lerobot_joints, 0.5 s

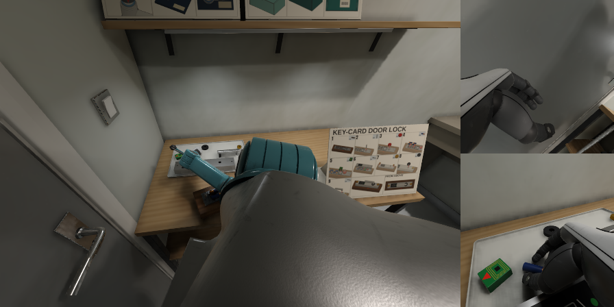R joints 9 24 22 86 -21 -62 112, 450 -635 838, 63 -24 -74, -36 -93 0, 12, tips 15 28 124, 15 66 125, 6 44 74. L joints -42 -1 36 85 123 -81 -48, 117 267 790, 34 -92 -18, -94 -35 -1, 38, tips 15 -20 124, 21 -74 125, 4 -74 125. Torso joints 332. Base. Head -76 40. Camera 81 -82 1396, 19 -74 -65, -97 -25 0
{"right_j1.pos": 9.0, "right_j2.pos": 24.0, "right_j3.pos": 21.9, "right_j4.pos": 86.1, "right_j5.pos": -20.8, "right_j6.pos": -62.4, "right_j7.pos": 112.4, "right_grip.pos": 13, "right_thumb_x.pos": 14.9, "right_thumb_y.pos": 27.6, "right_thumb_z.pos": 124.1, "right_index_x.pos": 15.5, "right_index_y.pos": 66.2, "right_index_z.pos": 125.3, "right_middle_x.pos": 6.2, "right_middle_y.pos": 43.7, "right_middle_z.pos": 74.0, "left_j1.pos": -42.3, "left_j2.pos": -1.1, "left_j3.pos": 36.2, "left_j4.pos": 84.7, "left_j5.pos": 123.4, "left_j6.pos": -80.6, "left_j7.pos": -48.0, "left_grip.pos": 40, "left_thumb_x.pos": 15.5, "left_thumb_y.pos": -20.2, "left_thumb_z.pos": 124.0, "left_index_x.pos": 20.7, "left_index_y.pos": -73.5, "left_index_z.pos": 125.2, "left_middle_x.pos": 4.0, "left_middle_y.pos": -73.5, "left_middle_z.pos": 125.2, "t1.pos": 331.6, "forward.pos": 0.0, "left.pos": 0.0, "turn_left.pos": 0.0, "pan.pos": -75.7, "tilt.pos": 40.5}

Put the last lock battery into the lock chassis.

{"right_j1.pos": 9.1, "right_j2.pos": 24.0, "right_j3.pos": 21.8, "right_j4.pos": 85.7, "right_j5.pos": -21.0, "right_j6.pos": -62.2, "right_j7.pos": 112.5, "right_grip.pos": 4, "right_thumb_x.pos": 15.0, "right_thumb_y.pos": 33.8, "right_thumb_z.pos": 124.2, "right_index_x.pos": 15.7, "right_index_y.pos": 59.0, "right_index_z.pos": 125.4, "right_middle_x.pos": 6.1, "right_middle_y.pos": 43.7, "right_middle_z.pos": 74.1, "left_j1.pos": -42.3, "left_j2.pos": -1.1, "left_j3.pos": 36.2, "left_j4.pos": 84.7, "left_j5.pos": 123.4, "left_j6.pos": -80.6, "left_j7.pos": -47.9, "left_grip.pos": 40, "left_thumb_x.pos": 15.5, "left_thumb_y.pos": -19.5, "left_thumb_z.pos": 124.2, "left_index_x.pos": 20.7, "left_index_y.pos": -73.7, "left_index_z.pos": 125.3, "left_middle_x.pos": 3.9, "left_middle_y.pos": -73.8, "left_middle_z.pos": 125.2, "t1.pos": 331.5, "forward.pos": 0.0, "left.pos": -0.1, "turn_left.pos": 0.0, "pan.pos": -75.6, "tilt.pos": 40.5}
